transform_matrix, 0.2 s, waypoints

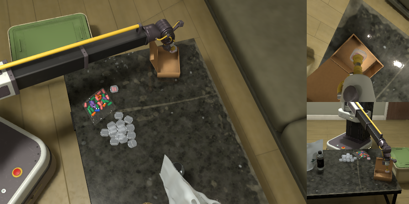R 592 877 91, 18 29 -94, 98 -4 18, 0. Camera 917 -32 1359, -19 42 -89, 88 47 4
matrix: -0.016 0.983 0.180 0.592 0.956 -0.038 0.292 0.877 0.294 0.177 -0.939 0.091; gripper: 0.000

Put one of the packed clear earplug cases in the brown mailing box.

matrix: -0.003 0.992 0.127 0.586 0.980 -0.023 0.197 0.873 0.198 0.125 -0.972 0.071
